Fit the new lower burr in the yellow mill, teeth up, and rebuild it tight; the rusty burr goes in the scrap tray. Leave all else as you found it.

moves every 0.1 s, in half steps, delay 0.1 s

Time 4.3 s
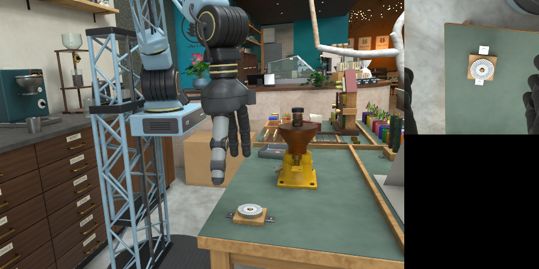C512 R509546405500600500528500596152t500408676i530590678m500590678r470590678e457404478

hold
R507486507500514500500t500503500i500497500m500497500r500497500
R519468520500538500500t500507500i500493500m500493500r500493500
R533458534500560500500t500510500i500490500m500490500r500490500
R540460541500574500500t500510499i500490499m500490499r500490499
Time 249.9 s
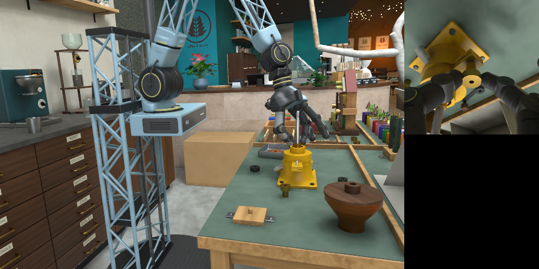C512 R571557482516595474591495540020t500477675i530594676m500521677r470595676e503394524

R506502501500588500500
R508502499500600500500e551522515
R508502499500606500500e553526505
R508500497500608500500e553528501
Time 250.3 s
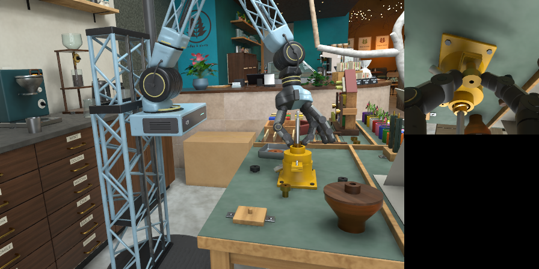C512 R572557482496595470596495472020t500477675i530594676m500521677r470595676e514398529

R505502495500608500500e552530497
R505502495500608500500
R505500495500606500500
R503502495500576500500
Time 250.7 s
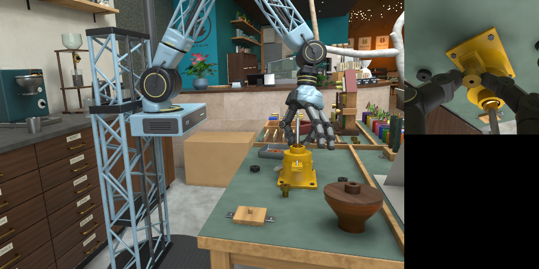C512 R573557482475595482548495412020t500477675i530594676m500521677r470595676e524404528

R502502498500534500500
R500500498500508500500
hold
Rt500517494m500476490
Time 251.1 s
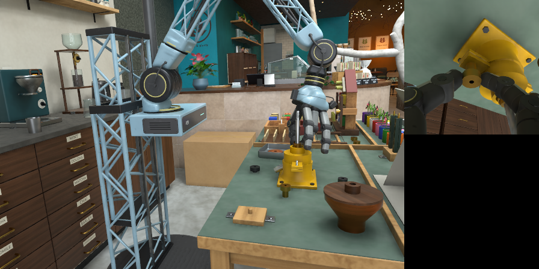C512 R573557481471595488525496403020t500477675i530594676m500521677r470595676e525405527

Rt500508497m500489496
R500502500500496500500t500499500m500500501
R498500500500482500500m500501500
R498500500500466500500
R496500503500442500500t500500499m500501500
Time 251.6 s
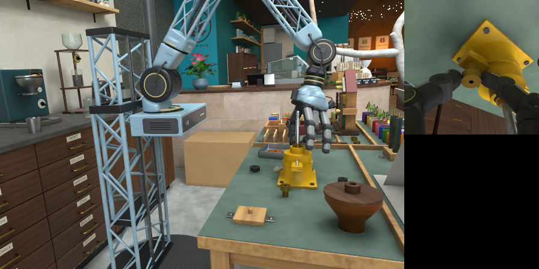C512 R572557481473595485537496407025t500475676i530594676m500523678r470595676e524404527

R499500504500418500500t500498500i500504498m500502500r500504498
R497500505498404500500t500497500m500504500
R496500503498400500500t500496500
R494500503500400500500t500498500m500501500
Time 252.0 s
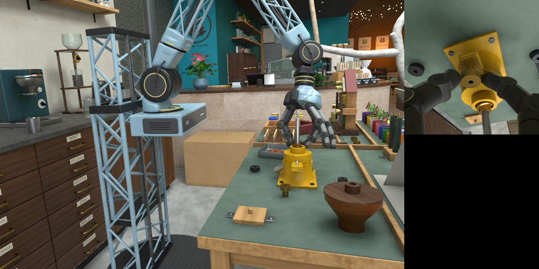C512 R572557482488595471586496450031t500472676i530597674m500526678r470598674e517400530

R494500503500400500500t500499500i500511494m500501500r500512493
R494498499500404498500i500514492r500516490
R494500501500410500500i500520488r500516490
R494500499500422500500t500499500i500513492m500501500r500512491
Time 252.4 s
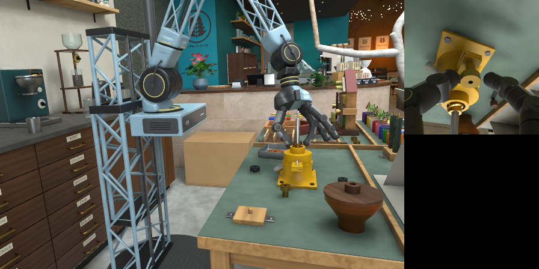C512 R572557482510595470598496519032t500471676i530611667m500527678r470613666e506395528

R496498499500436500500i500509493r500509493
R498498498502448500500i500507494r500508494
R497498496502452500500i500506495r500506496
R497498496500460500500i500504497
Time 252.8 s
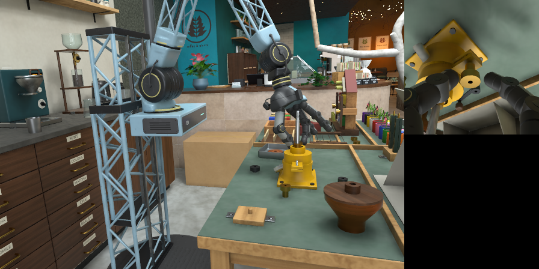C512 R572557482521595477581496559033t500471675i530623658m500527678r470624658e499394521

R498498498500478500500i500502499
R500502500
hold
hold
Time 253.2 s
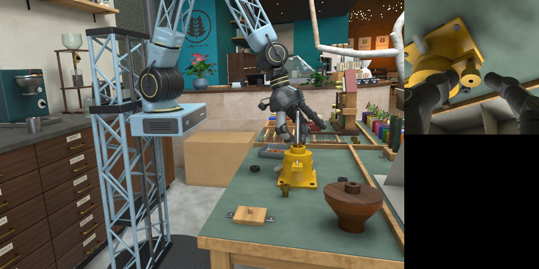C512 R571557482523595479575496566033t500471675i530625657m500527678r470624657e497393518

Rt500502500m500498500
R500504500502504500500t500505500m500494500
Rt500504500m500496500
R500502500500506500500t500504500m500496500
R500502500500508500500t500498500m500496500
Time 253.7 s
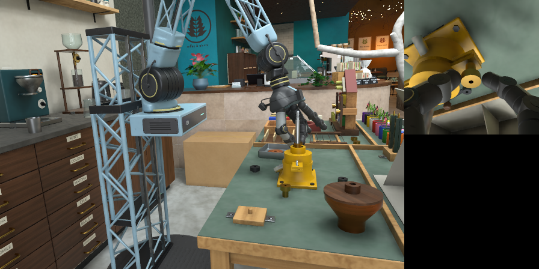C512 R571557482523595479576496565025t500474675i530625657m500523678r470624657e498394519

R502500502500514500500t500499501m500499500
R502500500500528500500t500507498i500498502m500490496r500498501
R502500502500542500500t500514495i500494505m500481492r500494505
R502500502500550500500t500515495i500491508m500478491r500493506e528504528
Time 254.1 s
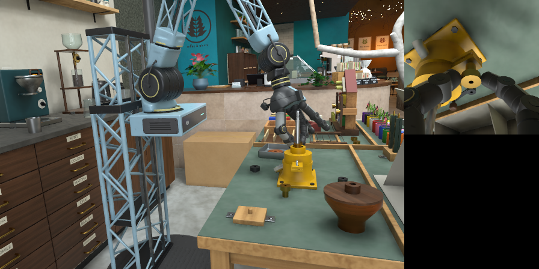C512 R571557482520595476585495552023t500475675i530624658m500521677r470623659e501394523

R502498500498554500500t500517494i500492507m500475490r500492506
R504498501498570500500t500517494i500492506m500474489r500492506
R504500501500586500500t500518493i500492506m500473488r500492506
R506498499500596500500r500492505e546520514
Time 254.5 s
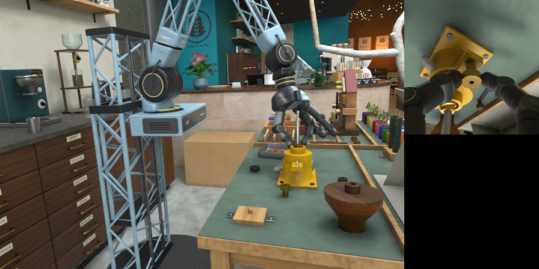C512 R572558482507595470600495507021t500476675i530612668m500521677r470613666e509396529

R506498497500604500500i500498501r500492505
R506500497500606500500r500493504
R504500497500606500500r500492504
R503498495500606500500i500497502r500493504
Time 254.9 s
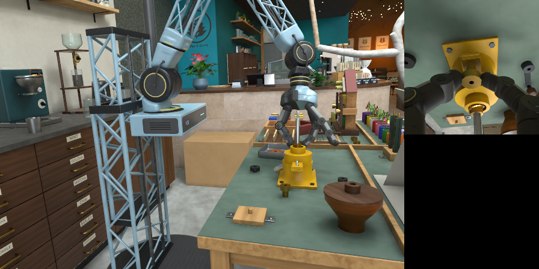C512 R572558482484595474577495436021t500476675i530608670m500521677r470604672e520401530

R503498494500604500500i500495503r500494503
R501498496500574502500r500495502
R500500498500532502500
hold
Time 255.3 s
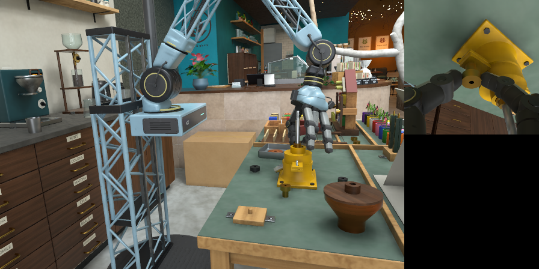C512 R573558481471595488525496403021t500476675i530603673m500521677r470596676e526406528

Ri500498501r500499501
Rt500515494m500475490
R500498500500498500500t500507498i500499500m500489497
R500498500500496498500t500499500i500501499m500500501r500500499
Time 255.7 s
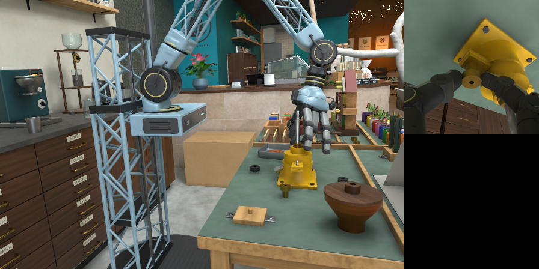C512 R573558481471595488525496403021t500476675i530601674m500521677r470595676e526405528

R498498500500482498500i500502499m500501500r500500499
R498500500500466500500
R498500502500440500500t500500499m500501499
R499500504500416500500t500498499m500501499e466478505
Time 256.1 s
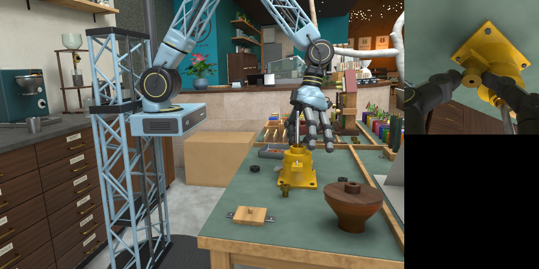C512 R573558481475595482548496413025t500474675i530604673m500523678r470595676e523403529

R495498505500404500500t500497500m500503500
R494500503498402500500m500502500
R496500503498400500500i500506496m500502500r500509496
R496500503500400500500i500513491m500502500r500515492
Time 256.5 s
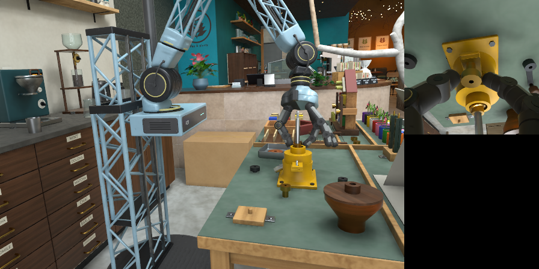C512 R572558482491595470591496458030t500472675i530604673m500525677r470595675e517399530

R494498499500406500500i500514490r500521488
R494500499500410500500t500499501i500514490r500519487
R494500501502420500500i500510492m500501501r500513490
R496498499502438500500r500508493
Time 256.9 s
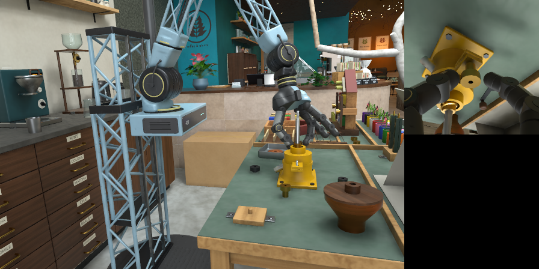C512 R572558482514595472594496533033t500471676i530621660m500527678r470619661e505394526

R497498496500450500500i500503497r500505496
R498498498500454500500i500502498
R498498498502460498500e475496477
R497498496502476498500t500499500
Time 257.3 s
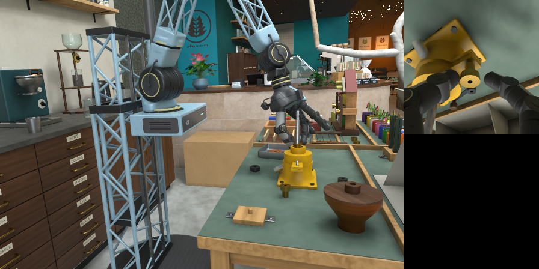C512 R571557482522595478579496561033t500472676i530624657m500528678r470625657e500393521

hold
hold
hold
R500504498500502500500t500502500m500497500
R500504500500504500500t500504500m500494500
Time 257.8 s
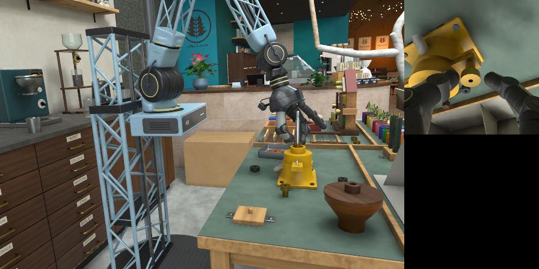C512 R571557482524595480575495566033t500471676i530624657m500528678r470625657e498393520

R500504500500504500500
R502504500500504500500t500504501m500494500
R502502500500508500500t500502500m500495499
R502502500500514500500t500508497i500495504m500484494r500495504
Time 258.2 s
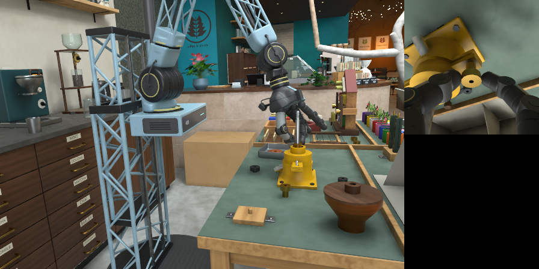C512 R571557482523595479577496564024t500475676i530624657m500523679r470625657e499393522

R502502502500528500500t500515494i500493506m500474489r500493506e514502512
R502502502500544500500t500518493i500492506m500472487r500493506
R502500502500550500500t500519493i500492506m500472488r500492506
R502500502500554500500i500492506m500472487r500492506
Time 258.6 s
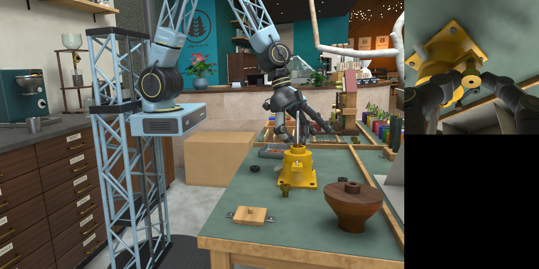C512 R571557482519595475588495548021t500476675i530618662m500521678r470619662e502394524

R504500499500568500500i500492505r500492506
R504500499500586500500i500492505r500492505
R506500499500598500500i500492505r500492505
R506500499500604500500i500492505r500493504
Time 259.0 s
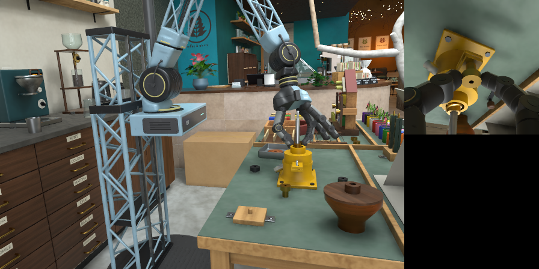C512 R572557482501595469599495490021t500476675i530608669m500521678r470608670e512397531

R506500497500606500500i500492505r500493504
R505500495500606500500i500491504r500494503
R503500495500604500500e545528488
R503500495500604500500i500495502r500496502
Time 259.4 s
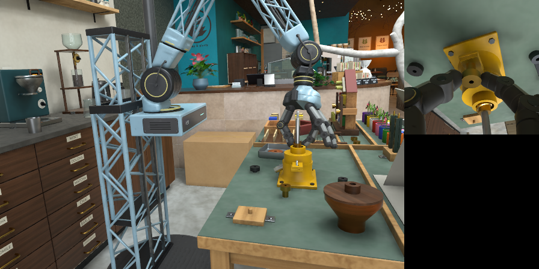C512 R572557482479595477563495422021t500476675i530597675m500521678r470600674e523403531

R501500496500574500500
R500500498500532500500r500496501
hold
hold
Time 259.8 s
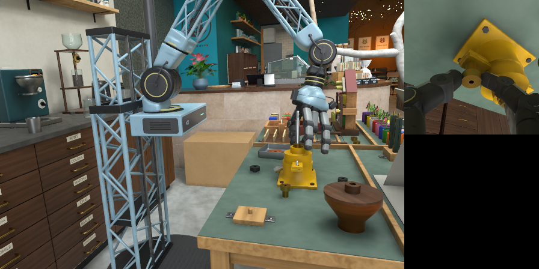C512 R573558481471595488524495403021t500476675i530594676m500521678r470595676e527405530

R500500500500496500500t500512496m500481493
R498500500500492500500t500503499m500495499r500501500
R498500500500478500500t500499500m500501500
R498500502500458500500
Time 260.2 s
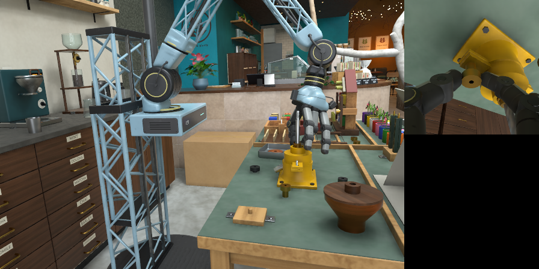C512 R572557481472595487528495404023t500475675i530594676m500522678r470595676e526405530

R498500502500432500500t500499500
R497500505500412500500t500499500m500501500
R497500505500402500500t500496500m500503500
R496498503500400500500m500503500
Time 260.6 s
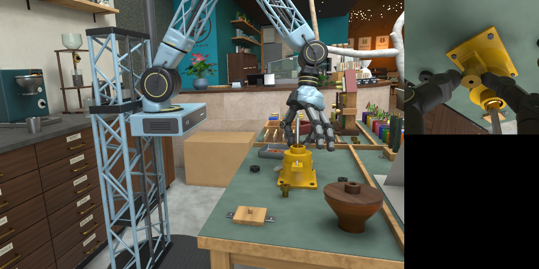C512 R572558482482595475573496432026t500474675i530594676m500524678r470596676e519401532

R494498503500400500500t500498500i500504498m500503500r500504498
R494500501500402500500i500515492r500515492
R494500501500408498500i500517491r500517490
R496500499500416498500t500499501i500521487m500501500r500516490
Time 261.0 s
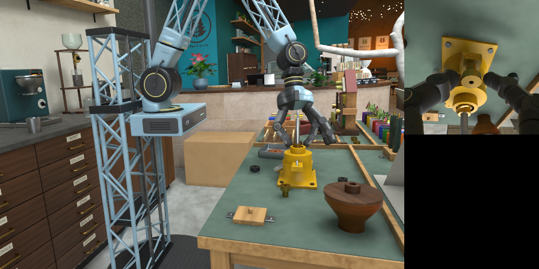C512 R572558482501595469599496491032t500471675i530599674m500526678r470601673e511397531

R496498499500428500500i500517488r500515489
R498498498500442500500t500499500i500512491r500511491
R498498498500450500500i500507495r500508494
R498498498500452500500
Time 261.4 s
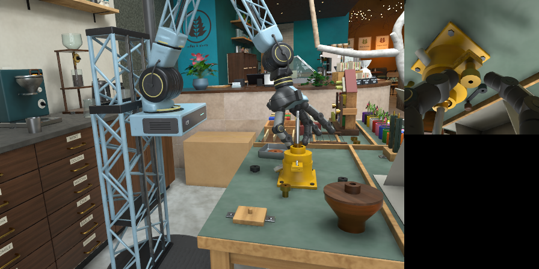C512 R572557482517595474590496544034t500470676i530621660m500527678r470620661e503394526

R498498498500462500500i500501499r500502498e476496475
hold
R500500500502496500500r500501499
Ri500503498r500503497
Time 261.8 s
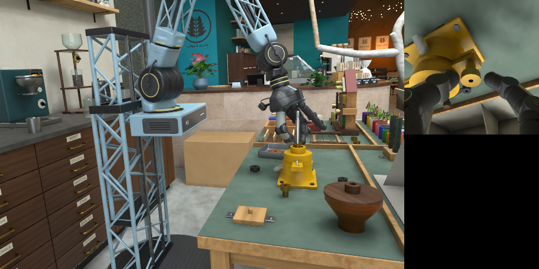C512 R571557482523595479575496566033t500471675i530623659m500527678r470621661e498393520

Rr500503497
Rt500499501i500502498r500504496
R500502500t500502501m500496500r500504496
R500504498500502500500t500506501m500494500
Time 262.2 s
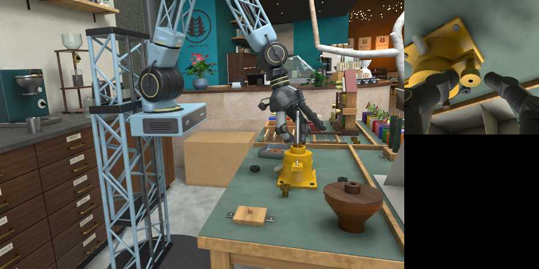C512 R571557482523595480575496566033t500471675i530624657m500527678r470620661e498393520

Rt500505500
R502504500500504500500t500505500m500494500
R500504500500506500500t500503499i500499501m500495498r500504496
R502504502500508500500t500509497i500494505m500484494r500501499
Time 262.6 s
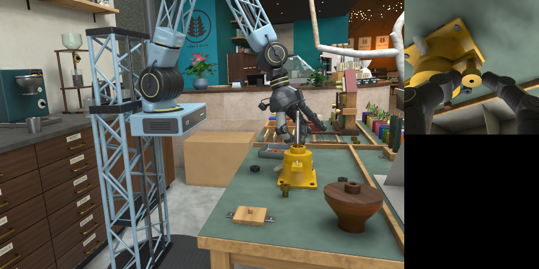C512 R571557482523595479577496564024t500475676i530625657m500523679r470620661e499393521

R502502502500518500500t500516494i500493506m500474489r500498502
R502502502500534500500t500519492i500493506m500471487r500495504e519502524
R502502502500546500500i500492506r500493505
R502500502500550500500t500519493i500492506r500493505
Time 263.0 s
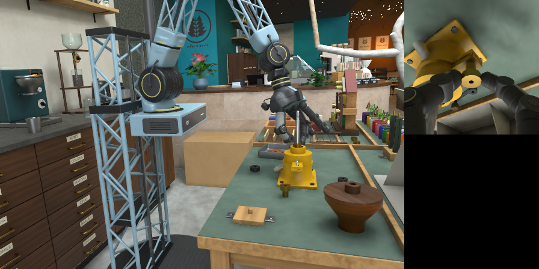C512 R571558482519595475587496549021t500476675i530618663m500521678r470616665e503394526

R504500501500558500500i500492506r500493505e530508524
R504500499500574500500i500492505r500493505
R506500499500590500500i500492505r500495503
R506500499500600500500i500493504r500499501
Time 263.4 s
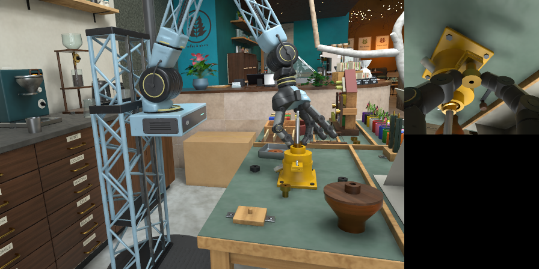C512 R572557482505595470600495502021t500476675i530608670m500521678r470608671e510396531

R506500497498604500500i500493504r500501499
R504500497498606500500
R503500495500606500500
R503500494500606500500i500497501
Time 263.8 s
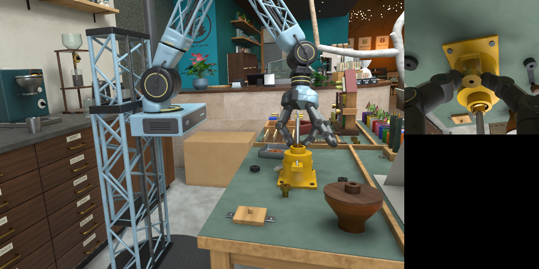C512 R572557482482595474573495432021t500477675i530601674m500521678r470603673e522402533

R501500494500598500500
R501500496500562500500i500497501
R500500498i500496501
hold
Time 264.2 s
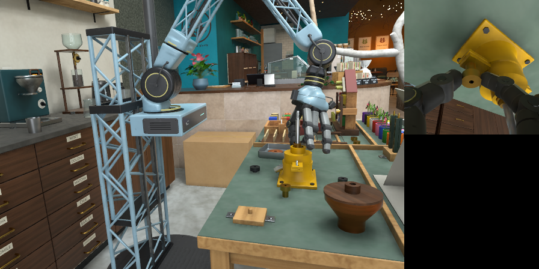C512 R573558481471595488525495403021t500476675i530598675m500521678r470603673e527406531

hold
R498500500500498500500t500509497i500501500m500485495r500503498
R498500500500492500500t500501500m500499500r500501500
R498500500500478500500t500499500m500501500
